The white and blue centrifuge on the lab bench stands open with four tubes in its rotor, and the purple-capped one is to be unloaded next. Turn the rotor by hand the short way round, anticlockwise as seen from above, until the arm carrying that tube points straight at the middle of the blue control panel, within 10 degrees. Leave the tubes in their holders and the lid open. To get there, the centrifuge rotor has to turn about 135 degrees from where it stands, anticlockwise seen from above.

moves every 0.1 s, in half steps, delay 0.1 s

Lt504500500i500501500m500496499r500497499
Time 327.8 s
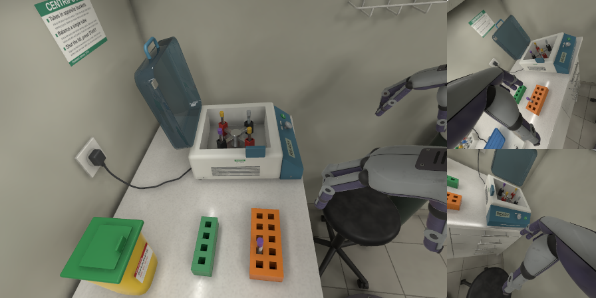C544 R609593362500600500426500567106t516488636i528615637m505616638r482616634 L547573288501600500574500433106t517512636i528385637m506384638r482384634

Lt519492500i500498499m500484495r498485494
Lt519481502i499512503m500484495r498485494
Lt514465503i498516504m500484495r498485493
Lt507464500i498516503m500484493r499485492
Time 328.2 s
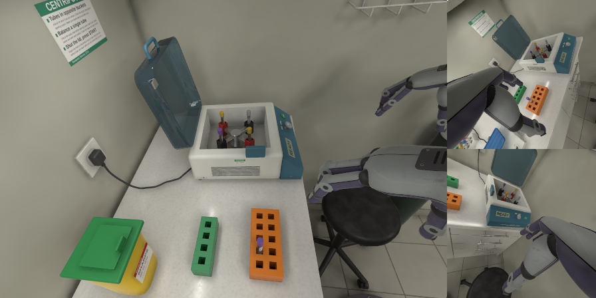C544 R609593362500600500426500567106t516488636i528615637m505616638r482616634 L547573288500600500574500433104t534501637i528390639m505370634r481371629

Lt505461495i499510501m500485492r499486491
Lt505462490i499505500m500487493r499486491
Lt505464485i499507500m500491496r499487490
Lt503467481i499508500
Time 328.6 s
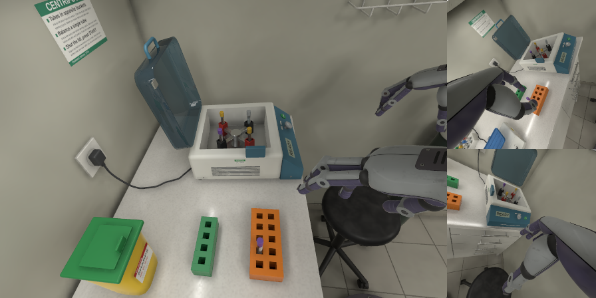C544 R609593362500600500426500567106t516488636i528615637m505616638r482616634 L547573288500600500574500433058t540453632i527404641m505353625r479354618

Lt500470477m500495498r499492493
Lt497473474i499506499m500495497r499494495
Lt498481477i500504499m500495497r499495495
Lt505489483i500504499m500495498r500495495
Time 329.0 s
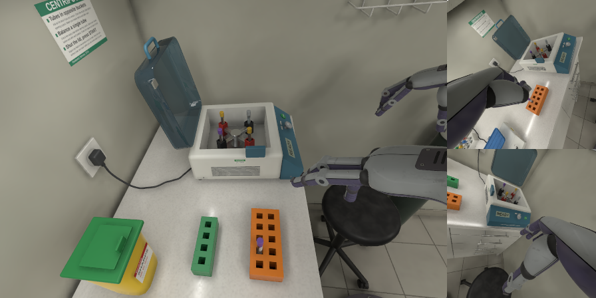C544 R609593362500600500426500567106t516488636i528615637m505616638r482616634 L547573288500600500574500433020t543416605i526413640m506346623r478343610

Lt508494490i500505499m500496499
L495504514501500503500t509496492i500505499m500496498r500498498
L486508534502502504500t508496491i500505498m500495496
L477514559504502508500t507496491i500503499m500494495
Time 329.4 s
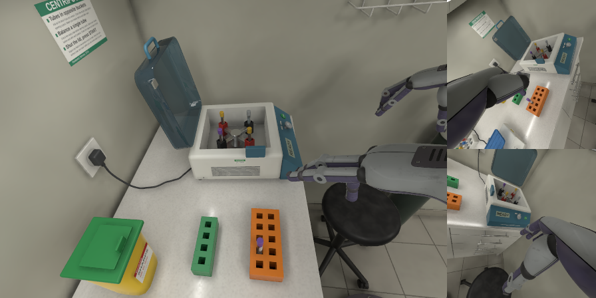C544 R609593362500600500426500567106t516488636i528615637m506616638r482616634 L546574290499600501574501432011t551407590i525418639m505341620r478339606

L467520579507502512500t506497492
L464524592507502515500t504498495m500496497
L462524595507504515500t502499497m500497497
L463526596507504515500t501499498m500497497
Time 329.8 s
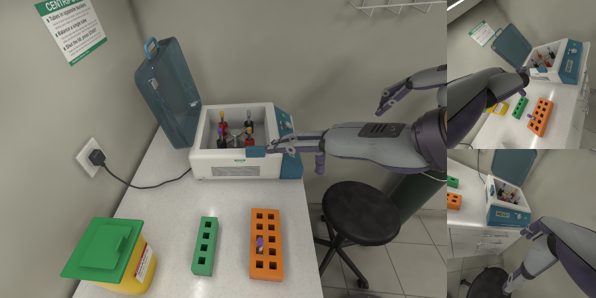C544 R609593362500600501426500567106t516488636i528615637m506616638r482616634 L539578308491599505572510431009t558403581i525421638m505335615r478339606

L462528595510504514500m500497497
L462528595510504514500
L460528594509504516500t500500499m500498498
L461532597509506516500
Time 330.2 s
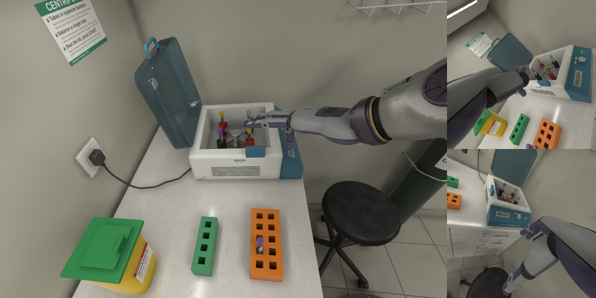C544 R609593362500600501426500567106t516488636i528615637m506616638r482616634 L530584329481598510568521430010t559402579i525421638m505331612r478339606

L460534594510506514500m500499499
L459538591510506514500t499500499
L458540593509508516500
L459544591509508516500
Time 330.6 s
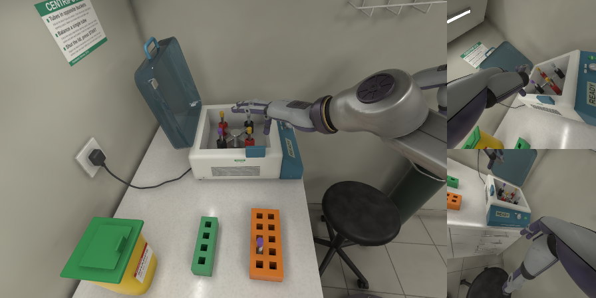C544 R609593362500600501426500567106t516488636i528615637m505616638r482616634 L521592349472594517562531428011t558403578i525421638m506330611r478339606

L459546588510508514500
L462550583508508513500t499500499
L464554577507508515500
L470550562507508512500t499500499
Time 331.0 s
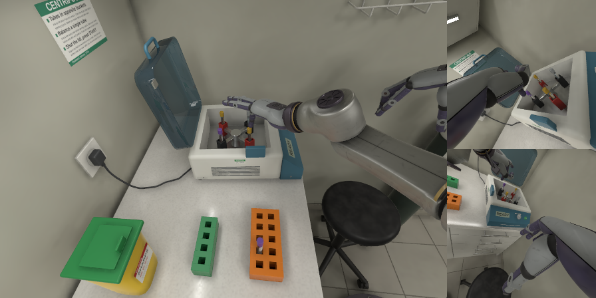C544 R609593362500600501426500567106t516488636i528615637m505616638r482616634 L512602369463590523555541427011t557403578i525421638m506330611r478339606

L478542546504506508500
L488526528t502500501
L493510510t503499501
L497498501502500501500
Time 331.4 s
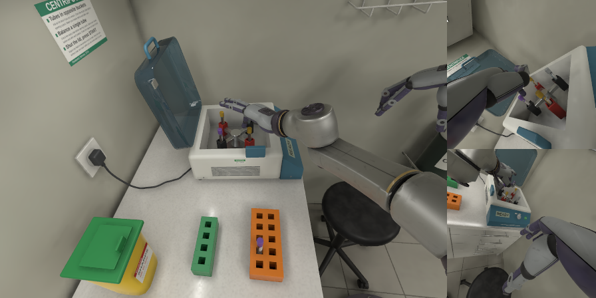C544 R609593362500600500426500567106t516488636i528615637m506616638r482616634 L508610377460588526550545426011t557402577i525421638m505330611r478339606

hold
hold
L497514501501502503500
L492534497498504506500
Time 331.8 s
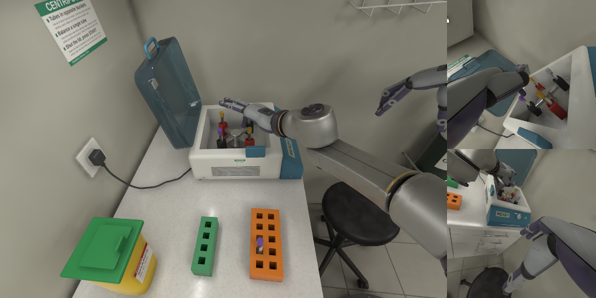C544 R609593362500600500426500567106t516488636i528615637m506616638r482616634 L508610377459587527550546426010t559402578i525421638m505330611r478339606

L493552495495504507500
L496560495493504507500
L502556497492504504500
L506544499496500502500
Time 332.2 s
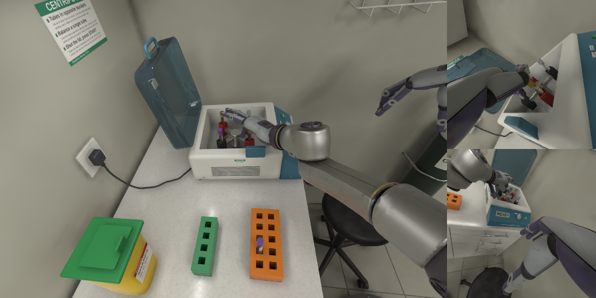C544 R609593362500600500426500567106t516488636i528615637m506616638r482616634 L506621376455586524545545423010t560402578i525421638m505330611r478339606

L509534501497498501500
L511532502497496498500
L517524507500494493500
L527516514503490488500
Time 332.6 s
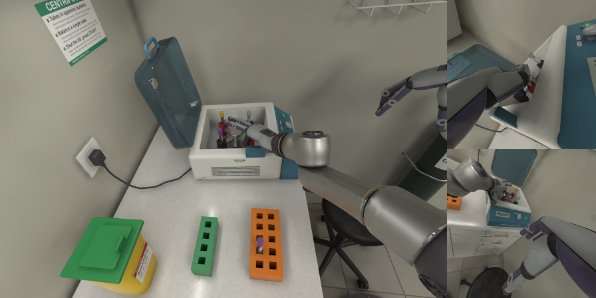C544 R609593362500600500426500567106t516488636i528615637m505616638r482616634 L509628377455587522547543423010t560402578i525421638m506330611r478339606

L532508520505488489500
L535504527504488491500
L532504531502490489500i500501499
L526504537502492489500
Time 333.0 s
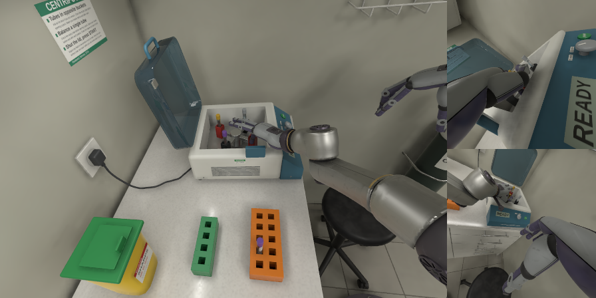C544 R609593362500600500426500567106t516488636i528615637m506616638r482616634 L516630381461590521557541429010t560402578i525421638m506330611r478339606

L517504538504494491500
L514500539506496492500i500500501
L508500542506496492500i500499501
L504498544505498493500
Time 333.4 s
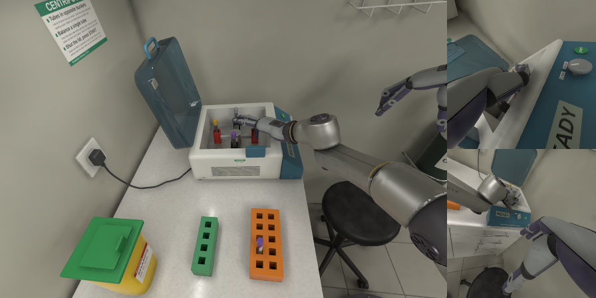C544 R609593362500600500426500567106t516488636i528615637m506616638r482616634 L520631390468592522563539432009t560402578i525422638m505330611r478339606

L498498542505498496500i500497501
L493496542507498500500i500496501
L490496539505500503500
L484496538505502506500t499500500
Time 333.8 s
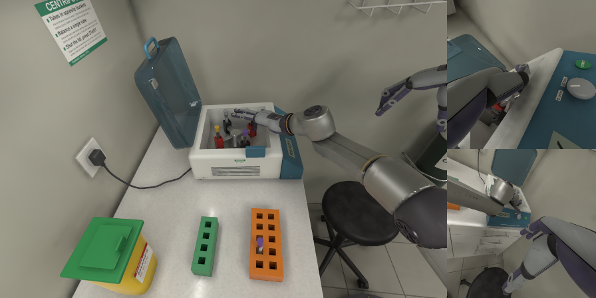C544 R609593362500600501426500567106t516488636i528615637m505616638r482616634 L519631399470592526565539435010t560402578i525420639m506330611r478339606

L480500537505504511500i500499499
L473502535503504514500i500501498
L471502531501506516500t499501500
L469502527501506516500i500503499
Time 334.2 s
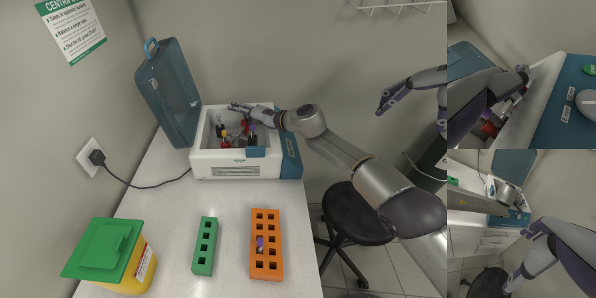C544 R609593362500600500426500567106t516488636i528615637m506616638r482616634 L514630407464589528559546434010t559402578i525420637m505330611r478339606

L469500520503506514500i500503500
L474502514504506512500t499500500i500502501
L481500506t499500499i500500501
L492502504t498500499i500498501
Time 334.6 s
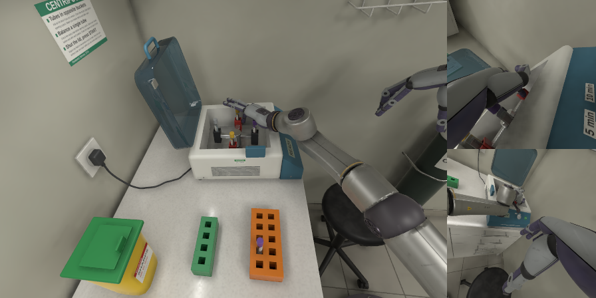C544 R609593362500600500426500567106t516488636i528615637m505616638r482616634 L508631411457585531552552432009t558402578i525423637m506330611r478339606

L499498502502500501500t499501499i500497501
Lt502500501
L500500500i500498500
Lt503499501
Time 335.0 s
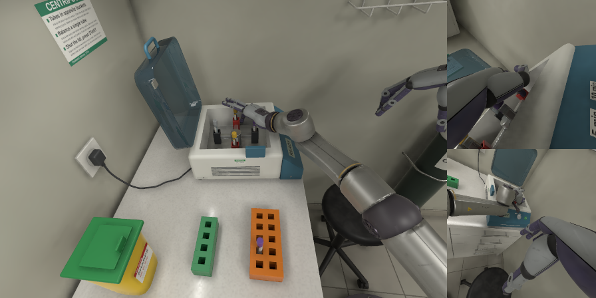C544 R609593362500600500426500567106t516488636i528615637m505616638r482616634 L507630411456584532552553432011t557403577i525421638m505330611r478339606

Li500500499
L502496501500502500500i500501500
L509480504501506503500
L517460504502508504500
L516444499505508503500
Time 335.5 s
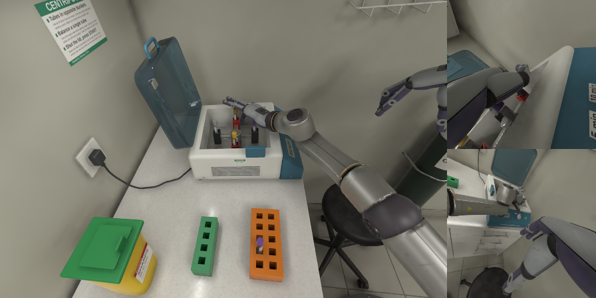C544 R609593362500600500426500567106t516488636i528615637m505616638r482616634 L508629412456584533550553431010t559402578i525421638m506330611r478339606

L512434489507506505500
L520422475
L530422460499502497500
L541426443496500495500
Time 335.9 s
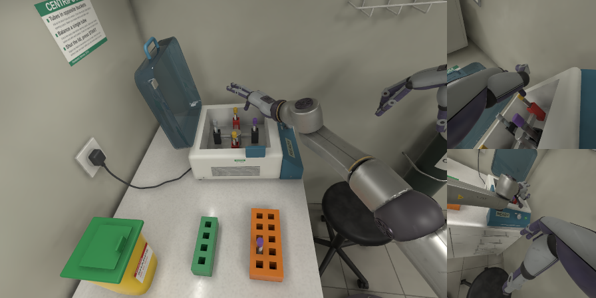C544 R609593362500600500426500567106t516488636i528615637m505616638r482616634 L512614409455581538545557431010t560402578i525421638m505330611r478339606

L547440431495498494500
L552454424492498494500
L553464420492500494500
L553472420492500494500
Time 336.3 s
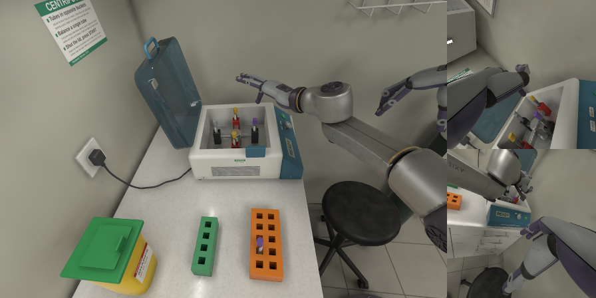C544 R609593362500600500426500567106t516488636i528615637m505616638r482616634 L522601395457584535547553430010t560402578i525421638m506330611r478339606

L548480423492498494500
L539488439492498494500
L525494456
L514500480
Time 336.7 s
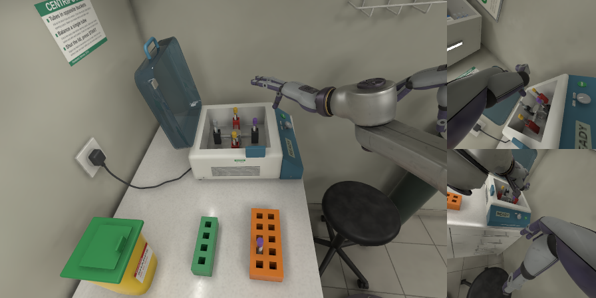C544 R609593362500600500426500567106t516488636i528615637m505616638r482616634 L532596379460586531549549428010t560402578i525421638m506330611r478339606

hold
L500502500
hold
hold
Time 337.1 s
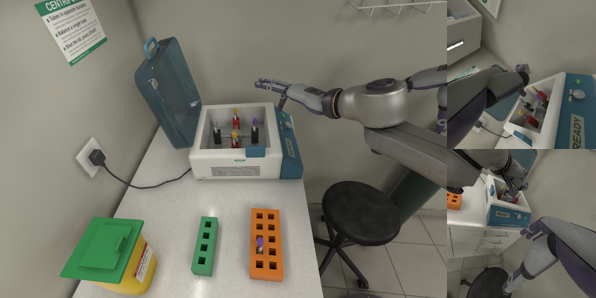C544 R609593362500600500426500567106t516488636i528615637m505616638r482616634 L534596376461587530550547427010t560402578i525421638m506330611r478339606

hold
hold
hold
hold
